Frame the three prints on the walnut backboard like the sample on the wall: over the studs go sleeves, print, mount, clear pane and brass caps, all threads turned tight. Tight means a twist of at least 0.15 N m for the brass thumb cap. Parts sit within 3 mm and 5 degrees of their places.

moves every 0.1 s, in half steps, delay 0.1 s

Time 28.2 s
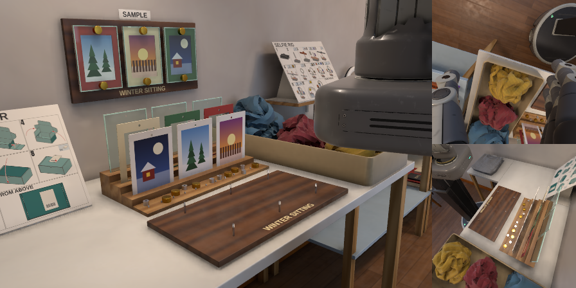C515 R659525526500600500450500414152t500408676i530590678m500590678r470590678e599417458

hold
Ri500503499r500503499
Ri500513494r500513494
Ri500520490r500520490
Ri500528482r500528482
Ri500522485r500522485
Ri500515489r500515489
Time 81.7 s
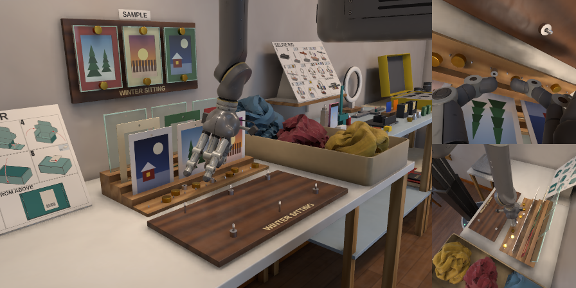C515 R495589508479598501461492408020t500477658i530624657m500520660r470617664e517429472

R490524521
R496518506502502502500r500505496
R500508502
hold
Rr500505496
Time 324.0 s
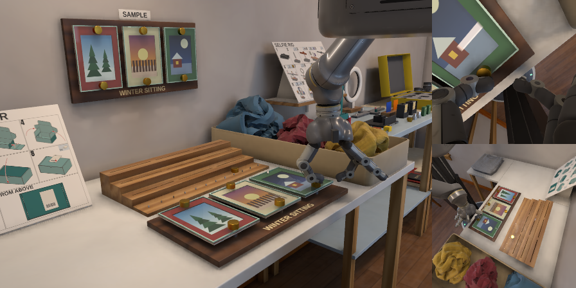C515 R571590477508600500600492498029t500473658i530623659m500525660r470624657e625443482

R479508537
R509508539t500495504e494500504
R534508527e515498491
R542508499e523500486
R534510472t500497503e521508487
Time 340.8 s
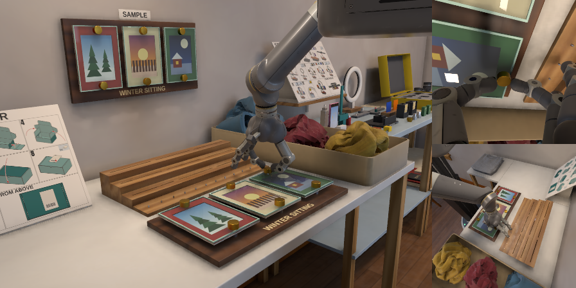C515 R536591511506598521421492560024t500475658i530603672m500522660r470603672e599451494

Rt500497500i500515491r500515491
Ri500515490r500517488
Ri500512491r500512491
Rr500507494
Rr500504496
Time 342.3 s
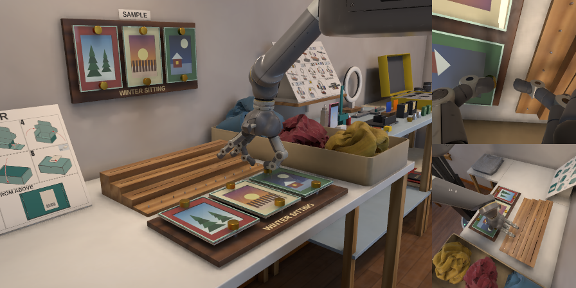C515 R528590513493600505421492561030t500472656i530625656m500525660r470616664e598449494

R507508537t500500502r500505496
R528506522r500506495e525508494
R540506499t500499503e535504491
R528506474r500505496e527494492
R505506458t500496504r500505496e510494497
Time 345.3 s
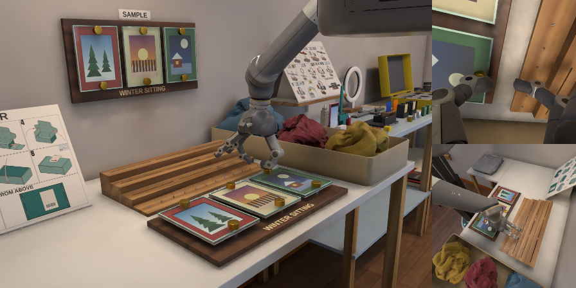C515 R530590518494600505421492561030t500472658i530625657m500525660r470625657e599450494

R532508470e533498490
R505508460
R477508464
R461508487
R461508515
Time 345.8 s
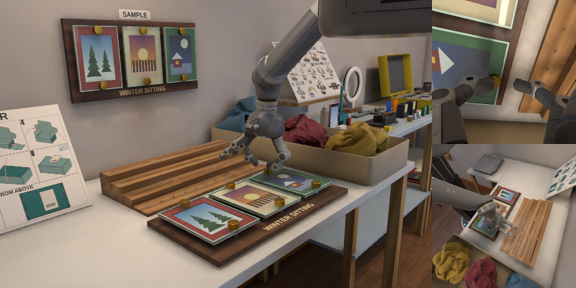C515 R529590512494600505421492561031t500471658i530625657m500525660r470625657e599448493

R483508535t500497503e490516503
R513510541e514516497
R536510525t500499503e533510492
R546508497
R532508472
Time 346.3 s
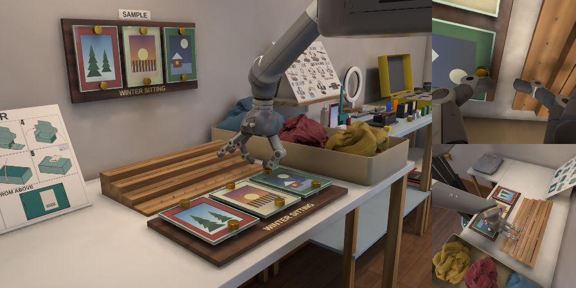C515 R532590517494600505421492561028t500474658i530625657m500525660r470625657e601449493

R505508456
R479508464t500495503
R459508489t500495503e473516508
R463510515
R483510537
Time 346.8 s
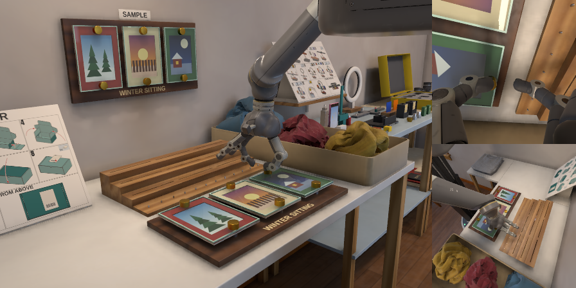C515 R528590513494600505421492561032t500470658i530625657m500525660r470625657e598449494

R509510539
R536510527t500500502
R544510501t500500502
R534510472e533498490
R507508460e516502495
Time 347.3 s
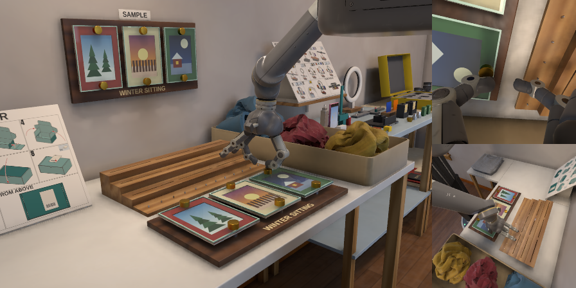C515 R533591515493600505421492561027t500475657i530625657m500525660r470625657e602449493

R479506464t500495504
R467502488t500494504
R473496514
R503496512500494500500
R543498487498486498500e533492490
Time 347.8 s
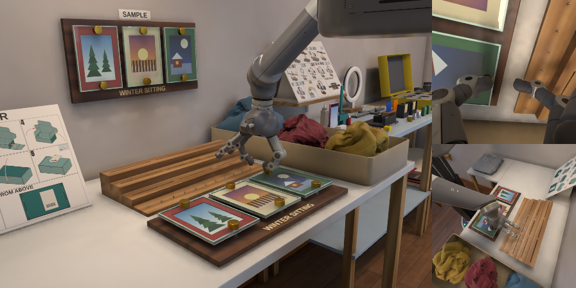C515 R529590513494600505420492559032t500470660i530625657m500526660r470625657e599448493

R550502478498482498500t500499500e539498489
R525510488500480498500t500502498
R502516498500486500500
R496518500500494500500t500503498
R502512500
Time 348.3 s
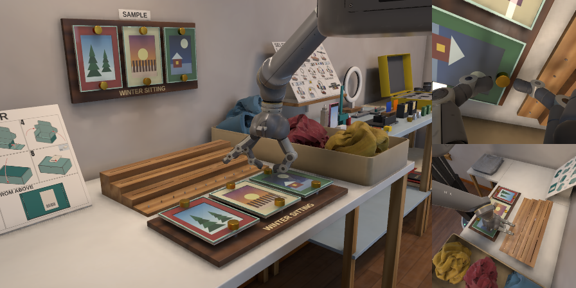C515 R535592510495600503412494547031t500471659i530625657m500526660r470625657e603450492

hold
hold
Rm500499500
Rt500505499m500495500
R500500500
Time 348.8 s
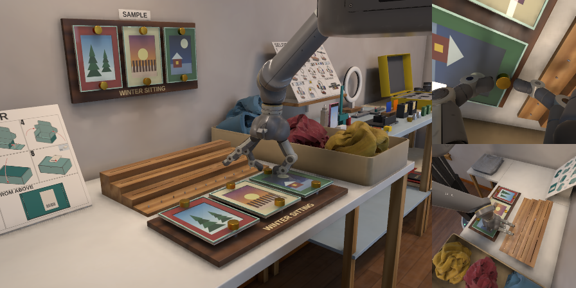C515 R536593510495600503412494547028t500473658i530625657m500524660r470625657e603450492

Rm500495500
Rt500503500m500495500
Rt500498500m500499500
Rt500504498i500496503m500491496r500497503
Rt500509494i500493506m500483490r500493506
Rt500514492i500493506m500477486
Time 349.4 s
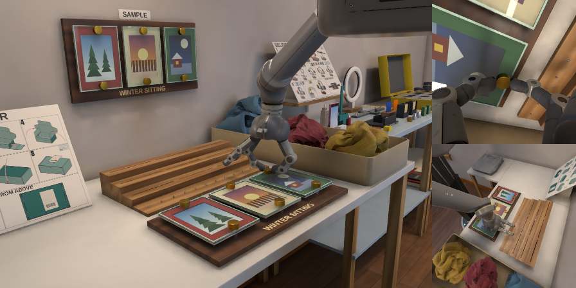C515 R536593511494600504412493547018t500477657i530622659m500518659r470622659e603450492

R500502498498506500500i500492506m500480488r500492506
R500502498498516500500t500512495i500492506m500482491r500492506
R500502498500536500500i500492506m500481491r500492506e494500502
R500502500500560500500i500492505r500492505
R500504500500572500500t500512494i500492505r500492505e490500503
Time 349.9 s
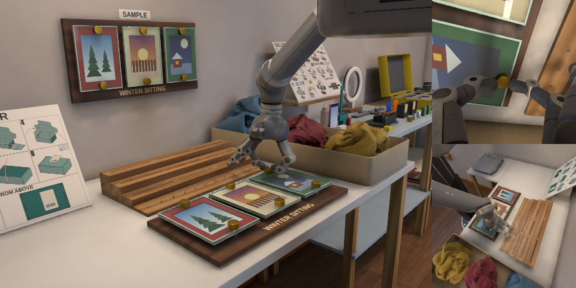C515 R536593511495600504429494570016t500478657i530610668m500517659r470610668e602449493

R500504500500576500500i500492505r500493504
R500504500500576500500i500492504r500492504e488500503
R500504500500576500500
R500504500500578500500i500496502m500480490r500494503e488500503
R502504500500578500500t500513493i500497502m500480489r500496502
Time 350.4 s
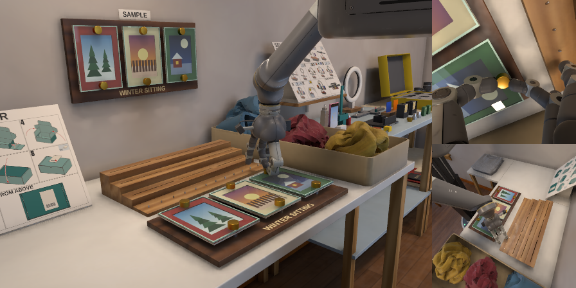C515 R536593511499600506493494600017t500478657i530600674m500517659r470600674e599448493

R502504500500556500500
R500504500500526500500t500514493i500496501m500478488r500497501
Re502508500
hold
Rt500513493m500479488r500499501
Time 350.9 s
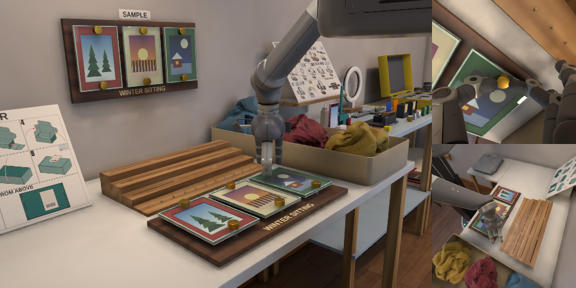C515 R536592511501600506518494598017t500478657i530595676m500518659r470596675e598448494

Rt500506497m500489495
Rt500499500m500499500r500501500
R502502500t500498500m500501500r500500499
Rt500497500m500503500
R500500500t500496500m500505500
R500500500r500501500
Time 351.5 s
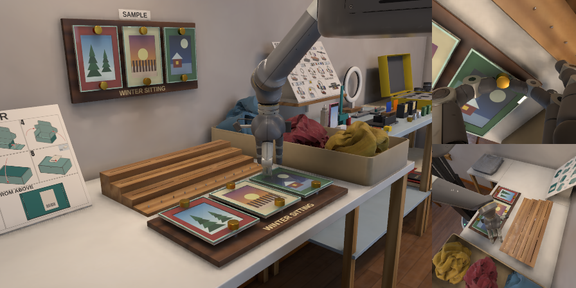C515 R536593511501600506518494598022t500475657i530595675m500520659r470595675e598448494

Ri500504499m500504500r500504499
Ri500513493m500502501r500516492
Rt500500501i500521488r500520488
R500494500i500520488r500519488
R500484500i500516489r500514490
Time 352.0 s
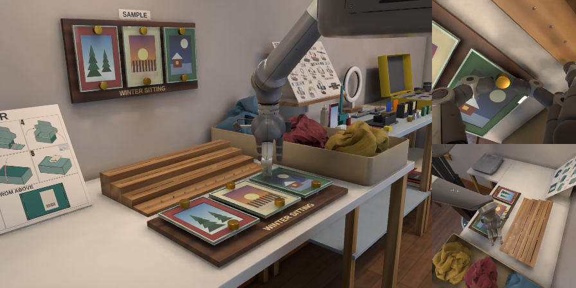C515 R536592511501600506519494598027t500473657i530614665m500524660r470615665e598447494

R500468500i500509493r500509493
R500450498i500505496r500505495e511460493
R500450498i500505496r500503497e509464493
R500462498i500503497r500502498
R500478500
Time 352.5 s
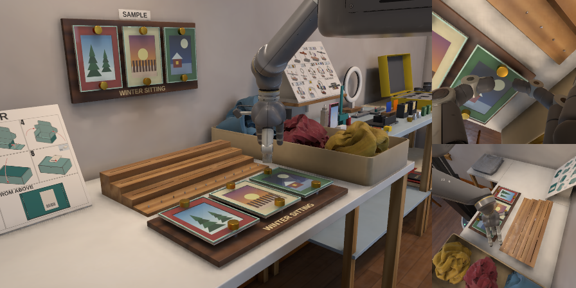C515 R536581511501600507519493598027t500473658i530624658m500524660r470624657e600438492

Ri500502498
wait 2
Rt500500501m500501501
Rt500492509m500510508
Rt500471519m500531518
Rt500451519m500547518
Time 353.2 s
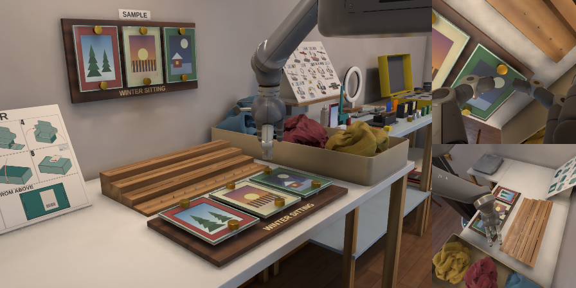C515 R536580510501600506519494598036t500470663i530623659m500529665r470624657e600437492

Rt500446510m500551510
Rt500459501
Rt500476497m500522498
Rt500489497m500510498
hold
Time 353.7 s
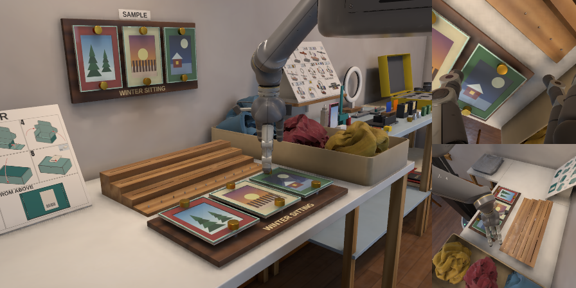C515 R536580510501600506519494598152t500410677i530623658m500588679r470624657e600437492

Rt500504499i500502498m500496499
R496500494t500511500m500488500
R493500485500498500500t500511500
R492500475500496500500t500510500i500502498m500489500
R488500469498492500500t500508499m500489499
